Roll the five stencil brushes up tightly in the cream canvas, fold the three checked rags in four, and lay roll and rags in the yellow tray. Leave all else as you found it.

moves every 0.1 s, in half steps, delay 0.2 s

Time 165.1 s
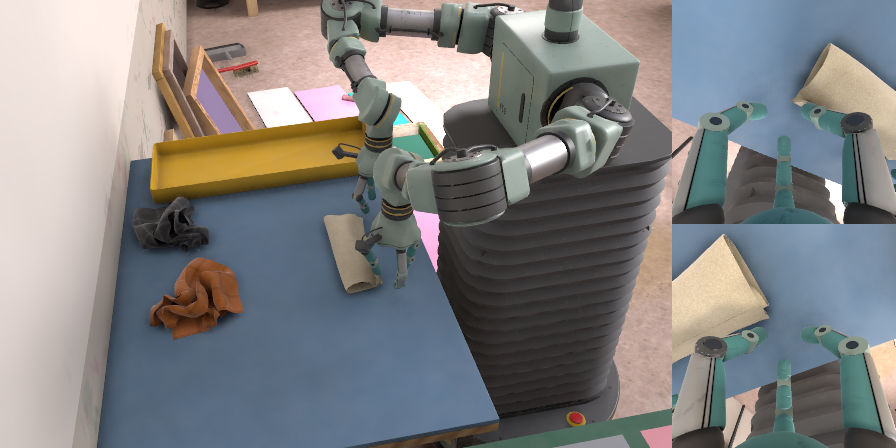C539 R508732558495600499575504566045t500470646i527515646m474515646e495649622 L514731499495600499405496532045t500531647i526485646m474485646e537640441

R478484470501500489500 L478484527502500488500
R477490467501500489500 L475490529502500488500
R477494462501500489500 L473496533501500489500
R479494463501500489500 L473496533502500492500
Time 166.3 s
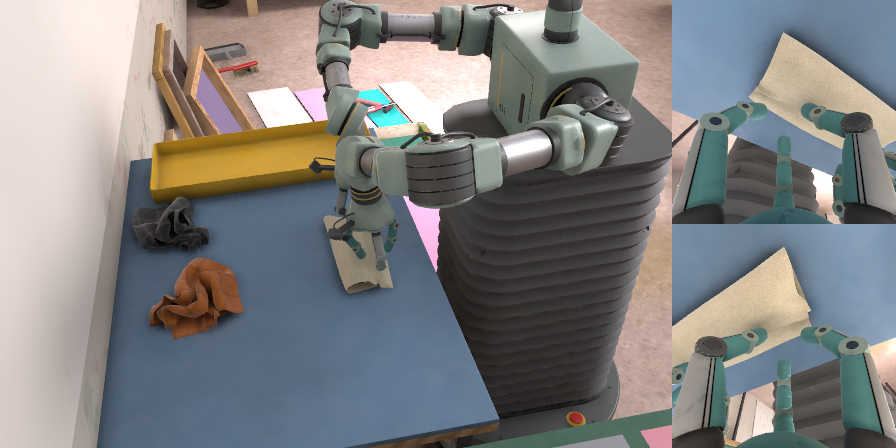C539 R500729546510599502574491566045t500470646i527515646m474515646e494649612 L506729510510599502406509532045t500531647i526485646m474485646e529640452

hold
hold
R504500502 L504500502
R506504501 L505504503
R508506502 L507506504e495504504
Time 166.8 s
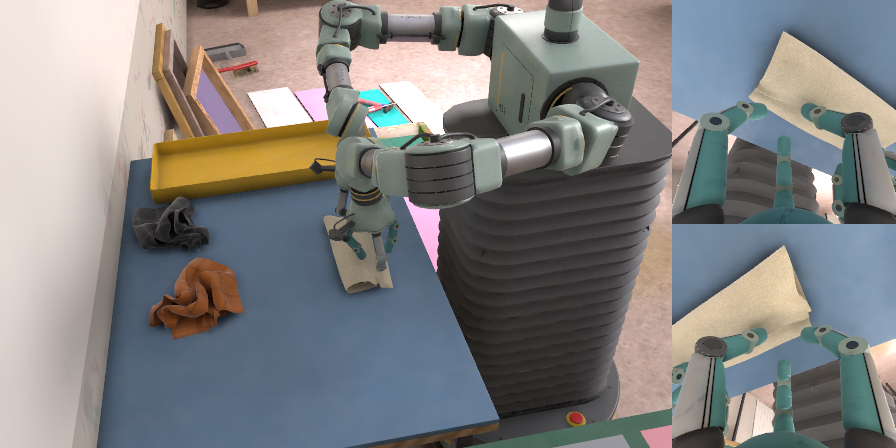C539 R501729546510599502574491566045t500470646i527515646m474515646e494649612 L506729510510599502406509532045t500531647i526485646m474485646e529640452

R510508503 L510508503e496506503
R510508503 L510510503e496506503
R510510503 L511512504e496508503
R511510501 L510510503
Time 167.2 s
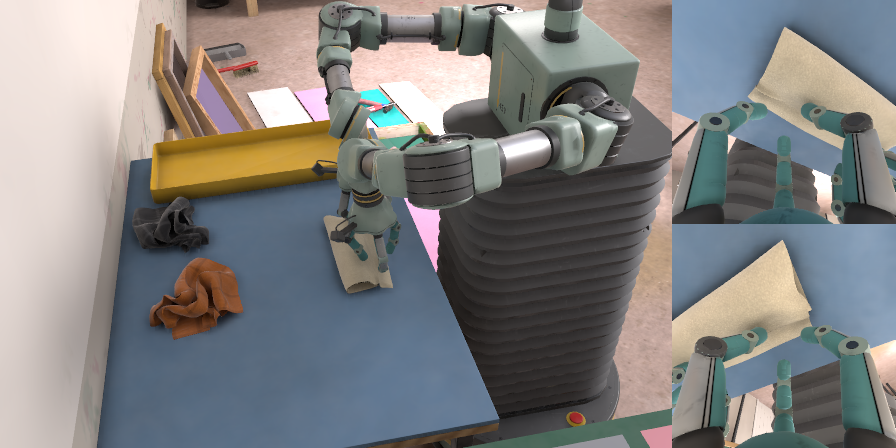C539 R502731546510599502574491566045t500470646i527515646m474515646e494650611 L507731510510599502406509532045t500531647i526485646m474485646e528641452

R511510501498502499500 L511510501
R512510502 L511510501
R510510503 L511510504
R510510503 L511510504
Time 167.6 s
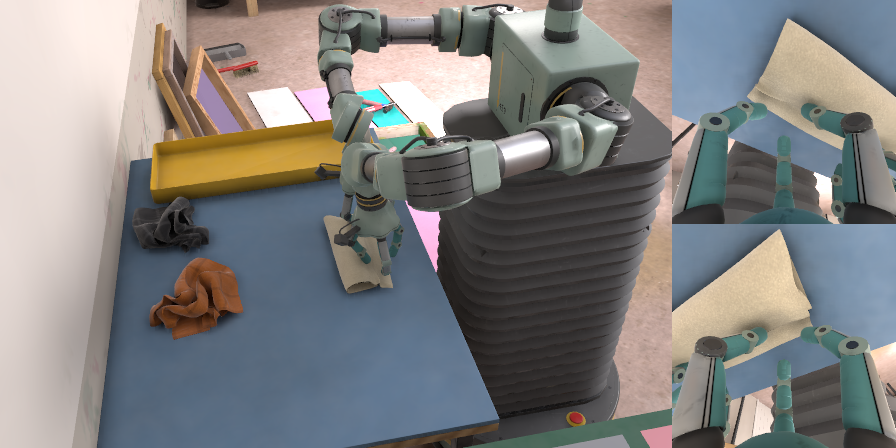C539 R503733546510599502575491566045t500470646i527515646m474515646e494652611 L509733510510599502406509532045t500531647i526485646m474485646e528642452

R510510503 L511510504
R511510504 L511510501
R512508502 L511508501
R512504502 L511504501
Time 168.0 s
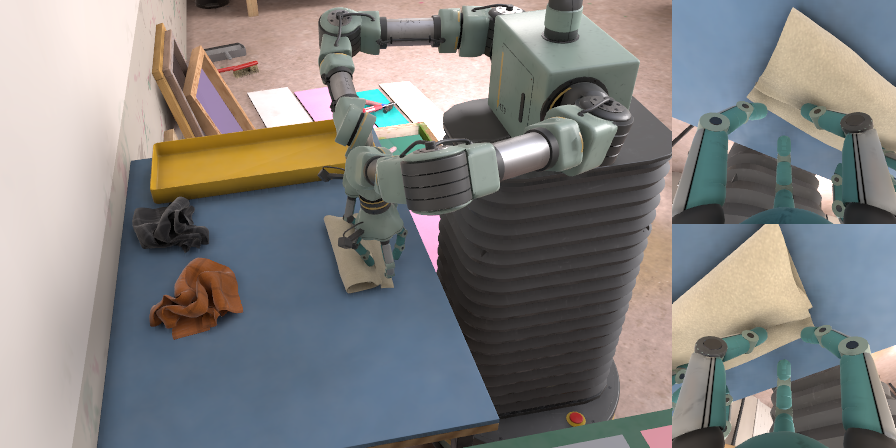C539 R505735546510599501575491566045t500470646i527515646m474515646e493654612 L511735511510599502406509532045t500530647i526485646m474485646e528643452

R511502501 L510502503t500499500
L508500502
Lt500499500
R504498502 Lt500501500
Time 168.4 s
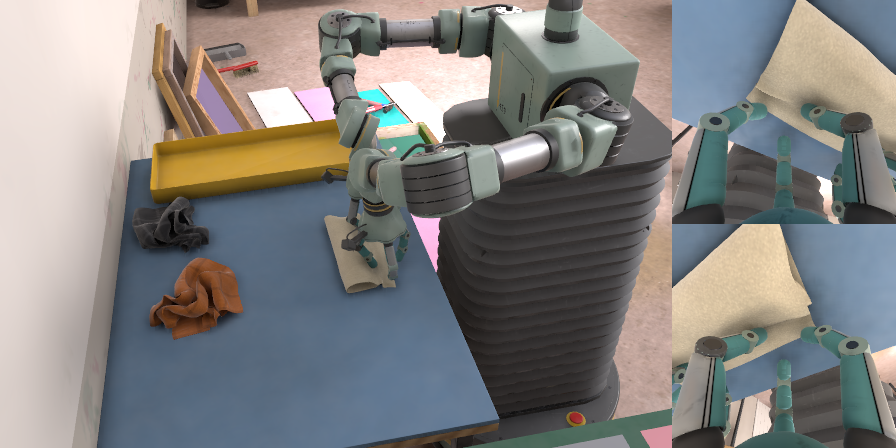C539 R506737546510599501575491566045t500470646i527515646m474515646e493655612 L512737511510599502406509532045t500530647i526485646m474485646e528644452

Lt500501500
hold
hold
hold
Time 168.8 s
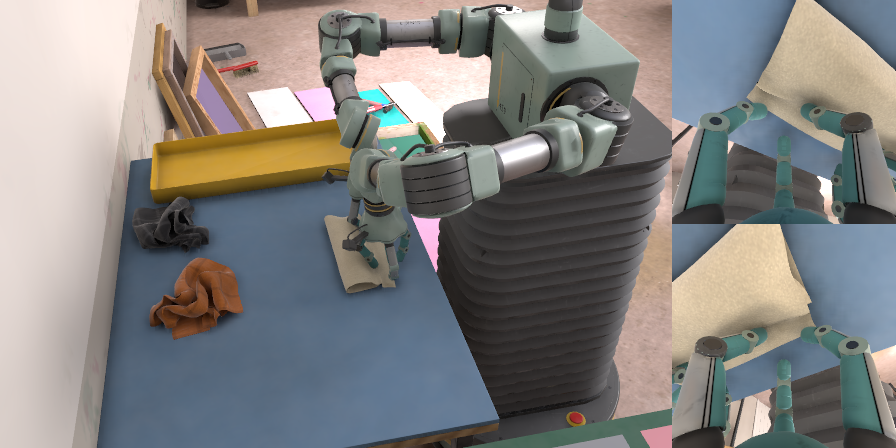C539 R507737547510599501575491566045t500470646i527515646m474515646e493655612 L512737511510599502406509532045t500530647i526485646m474485646e528645452

hold
hold
hold
hold
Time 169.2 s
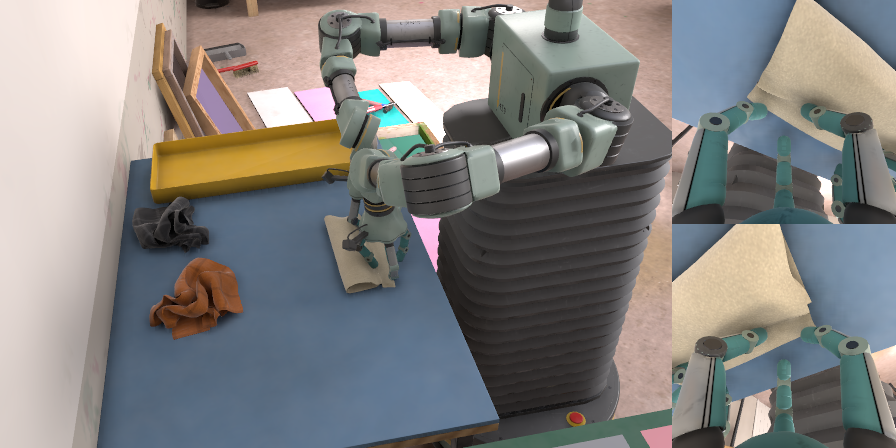C539 R507737547510599501575491566045t500470646i527515646m474515646e493655612 L512737511510599502406509532045t500530647i526485646m474485646e528645452

hold
hold
hold
hold
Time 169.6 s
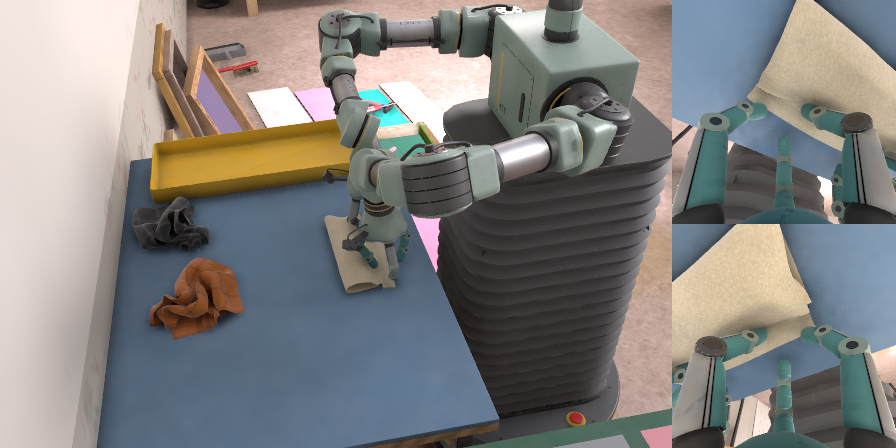C539 R507737547510599501575491566045t500470646i527515646m474515646e493655612 L512737511510599502406509532045t500530647i526485646m474485646e528645452

hold
hold
hold
hold
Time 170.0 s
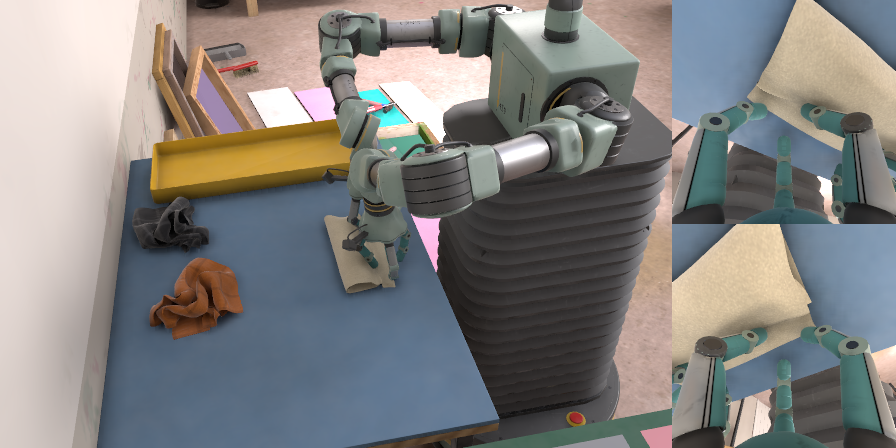C539 R507737547510599501575491566045t500470646i527515646m474515646e493655612 L512737511510599502406509532045t500530647i526485646m474485646e528645452

R502486501t500492500i507504500m493504500 L503486499t500502500i502499500m498499500
R502474501t500483500i514508500m486508500 L504474497
R502456501t500477500i520512500m480512500 L504454493
R501448498t500476500i521513500m478512500 L502444488
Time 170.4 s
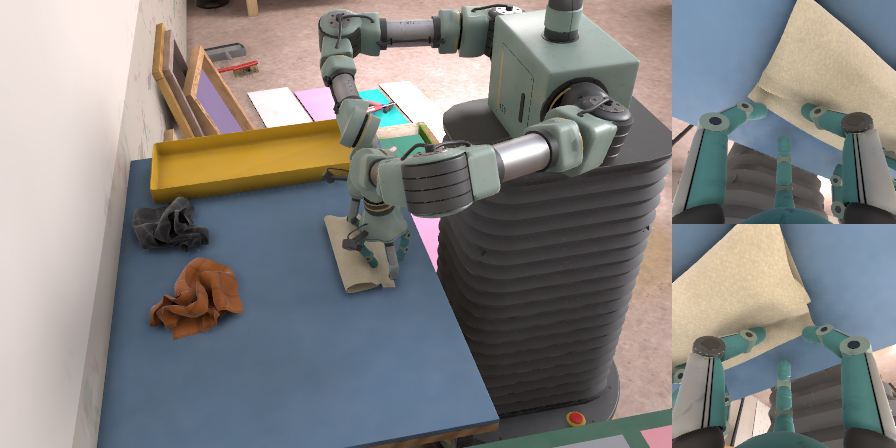C539 R507736546510599501575491566053t500465646i530517646m470517647e493655612 L512736511510599502406509532047t500531647i527485646m473484646e528644452

R498448492501506503500i515509500m485509500 L496440475499498502500
R494460485502510505500 L486444458499498506500
R489474478502516505500 L480450446500498509500
R488486473502518505500 L474458435499500511500
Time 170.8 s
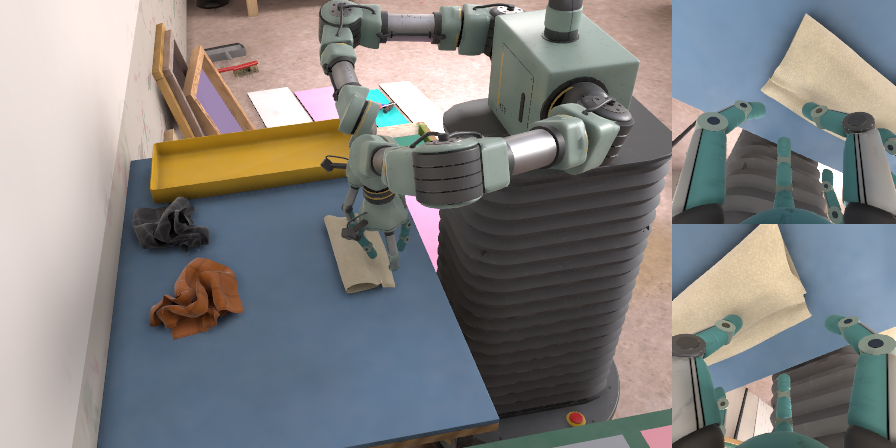C539 R506728546509600501576492564105t500439647i552530647m448530647e494649612 L512727508509600501405508531049t500532647i528484646m472484646e531638449

R487492470502520505500 L468466434498498512500
R488496473501520507500 L460470439496498511500
R488498475500518504500 L449476451496500511500
R490498481500516504500 L438484464497500510500
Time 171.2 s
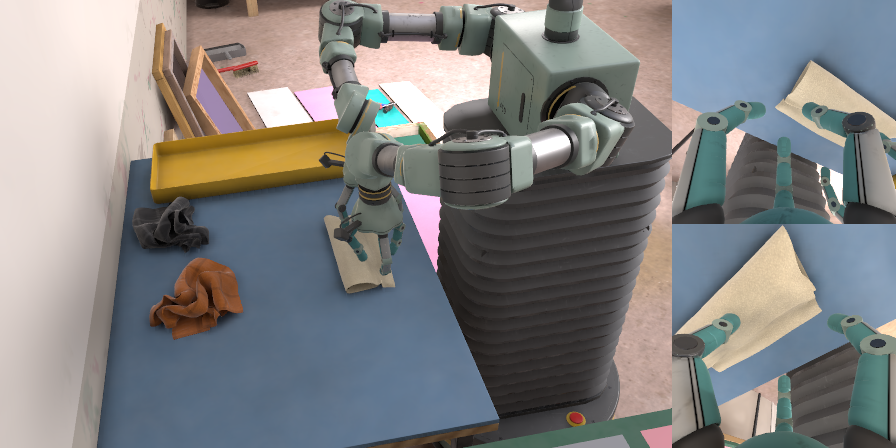C539 R504725541506600502583494555108t500438647i553531647m447531647e494647608 L506720496502600501405502530049t500532647i528484646m472484646e539634442

R489498483501516503500 L429490472497500510500
R491498484501514503500 L424492476499500511500
R491500484499514502500 L424492476499500511500e480502519
R493500484498514504500 L426492477499500511500
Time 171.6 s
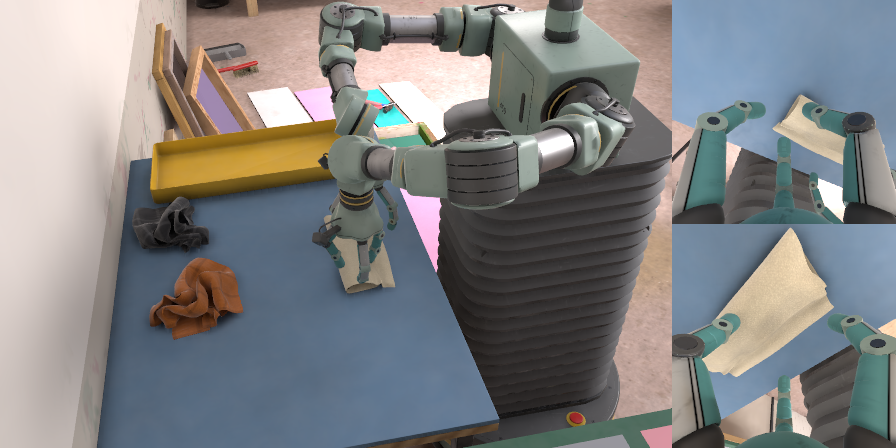C539 R501725537504600502589496546108t500438647i553531647m447531647e494647604 L494717489497600499405497530049t500532647i528484646m472484646e541632440

R493500484498514504500 L426492477497500510500
R494498485499514502500 L426492477497500510500
R493498484499512502500 L426492477497500510500
R493498484501514503500 L426492477499500511500
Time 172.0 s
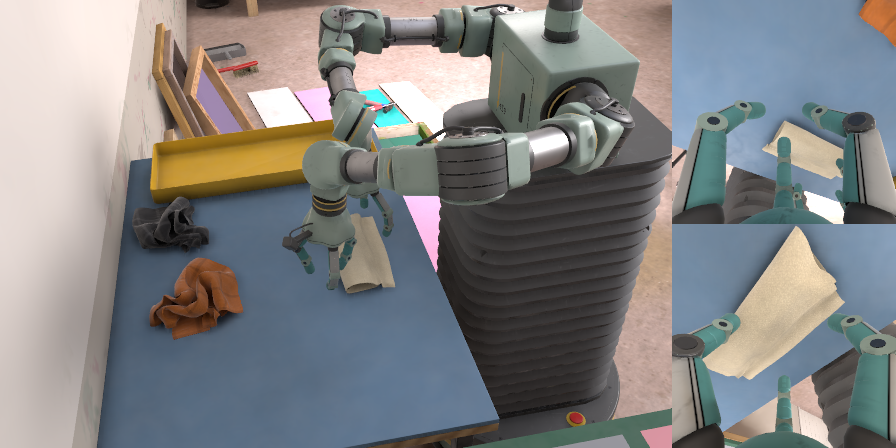C539 R499726533503600501592497538108t500438647i553531647m447531647e494648601 L480716485491600499405492530049t500532647i528484646m472484646e538633443

R493500484501514503500 L426492477498500512500
R493500484501514503500 L426492477498500512500
R492500486499512502500 L426492477499500511500
R492498486499512502500 L427492478497500510500
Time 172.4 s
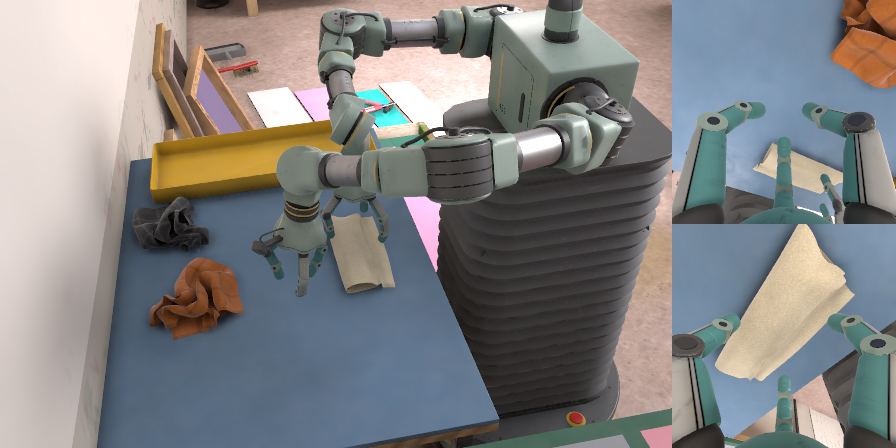C539 R498726530502600501595498530108t500438647i553531647m447531647e495649598 L466716480485599498406486530049t500532647i528484646m472484646e534635447

R493498487499512502500 L435492481498500508500
R494498490499510502500 L444492485498500508500
R495498493499508502500 L458494489499500506500
R498498495499506502500 L470496493499500506500
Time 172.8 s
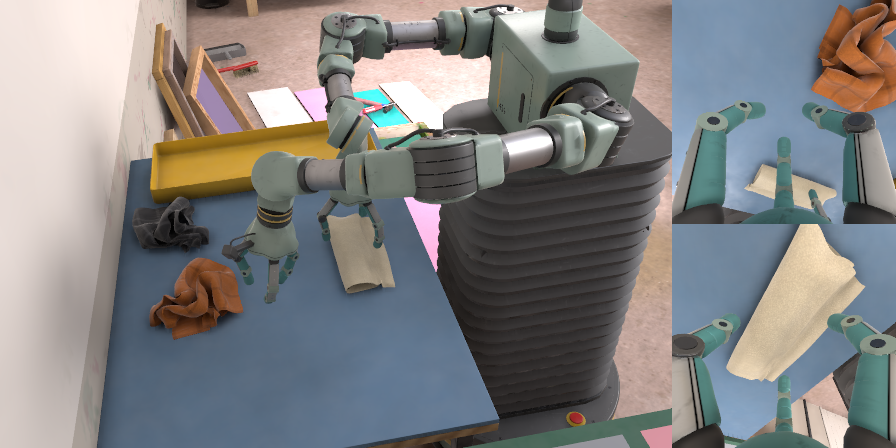C539 R496726527501600501597499523108t500438647i553531647m447531647e495649595 L453715476480598497407482530049t500532647i528484646m472484646e529638452

L484494496
L494496499
hold
hold
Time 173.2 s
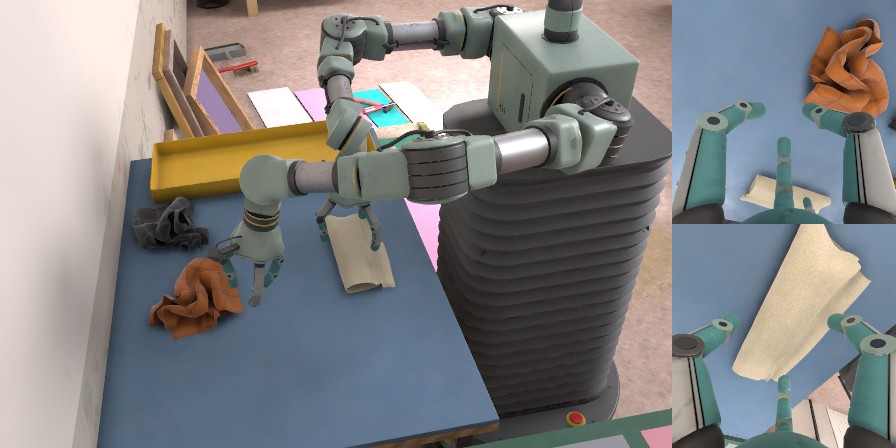C539 R495726526500600500598500520108t500438647i553531647m447531647e495650594 L448714474477597497407479531049t500532647i528484646m472484646e527640455

hold
hold
R501496503
L504496505
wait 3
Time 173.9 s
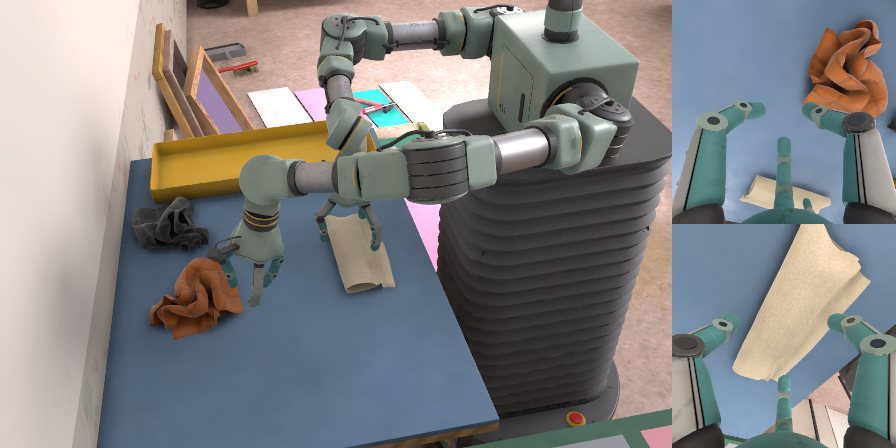C539 R495726526500600500598500520108t500438647i553531647m447531647e495650594 L447714474477597496407479531049t500532647i528484646m472484646e527640455

R502502501
R502508501
R504514502
R503518504
R503524504
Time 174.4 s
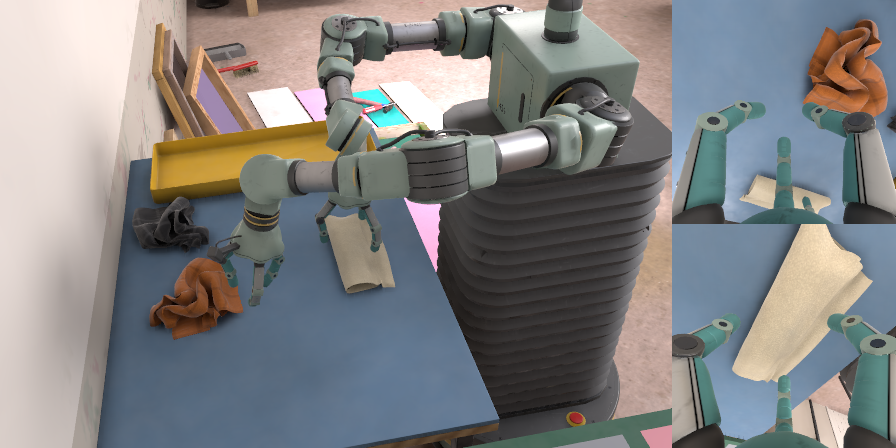C539 R495727526500600500598500520108t500438647i553531647m447531647e495650594 L447714474477597496407479531049t500532647i528484646m472484646e527640455

R503526504
R502528501
R502526501
R501524503
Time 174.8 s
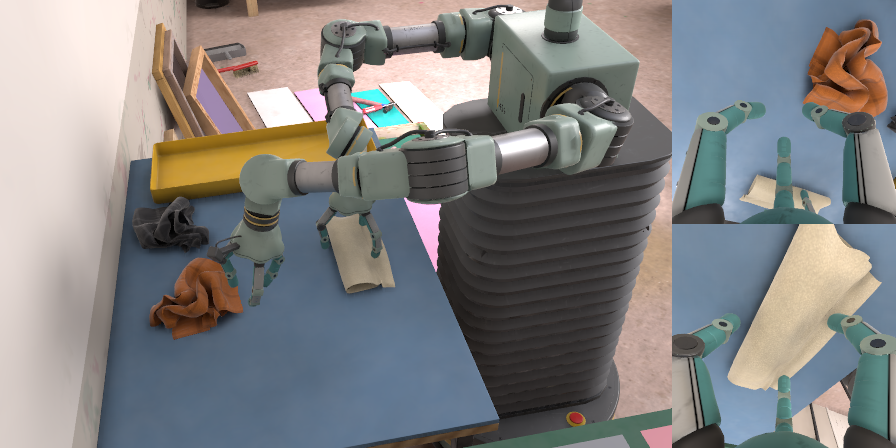C539 R495732526500600500598500520108t500438647i553531647m447531647e495653594 L447714474477597496407479531049t500532647i528484646m472484646e527640455

R503520504
R503514504
R504510502
R502504501
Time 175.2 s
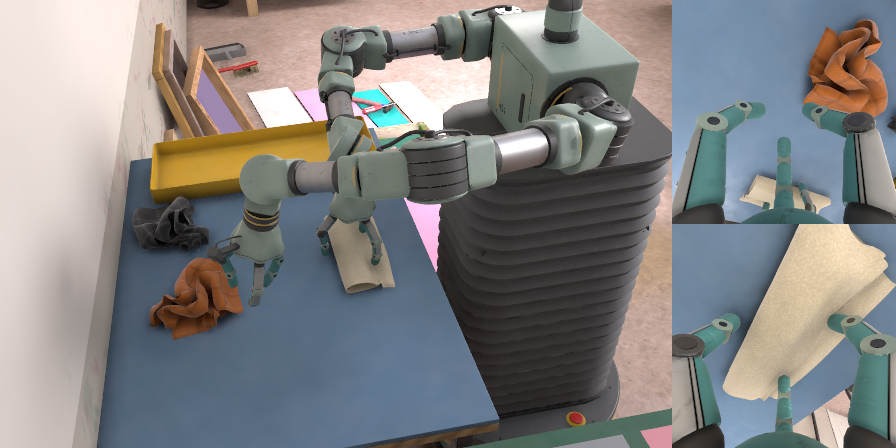C539 R495736526500600500598500520108t500438647i553531647m447531647e495656593 L447714474477597496407479531049t500532647i528484646m472484646e527640455

hold
R501498503
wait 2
Rt500508500i496498500m504498500
hold
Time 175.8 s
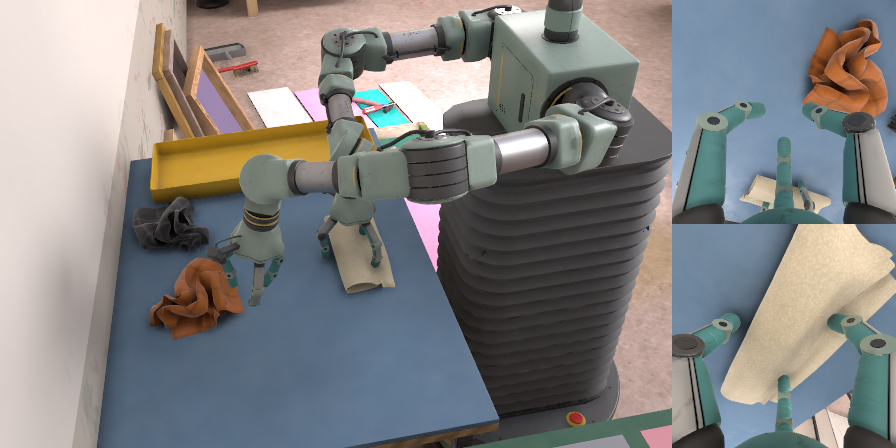C539 R495738526500600500598500520108t500438647i553531647m447531647e495658593 L447714474477597496407479531049t500532647i528484646m472484646e527640455

Rt500505500i496497500m504498500
Ri496497500m504497500
Ri496497500
Rt500501500i496498500m504497500
